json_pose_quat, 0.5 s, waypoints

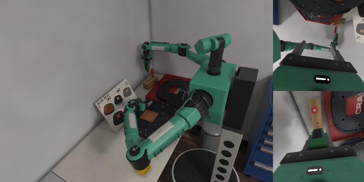R 778 -432 1011, -1 0 -100, -100 9 1, 42. L 479 127 1039, 0 -96 -27, 100 0 0, 90. Base. Camera -120 1047 1877, 49 -67 -56, -84 -53 -10
{"right": {"position": [0.778, -0.432, 1.011], "rotation": [0.002, 0.675, -0.738, -0.005], "gripper": 0.042}, "left": {"position": [0.479, 0.127, 1.039], "rotation": [0.428, 0.563, 0.562, -0.428], "gripper": 0.090}, "base": [0.000, 0.000, 0.000]}

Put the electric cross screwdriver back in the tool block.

{"right": {"position": [0.782, -0.435, 1.011], "rotation": [0.002, 0.672, -0.740, -0.002], "gripper": 0.032}, "left": {"position": [0.478, 0.128, 1.039]}}
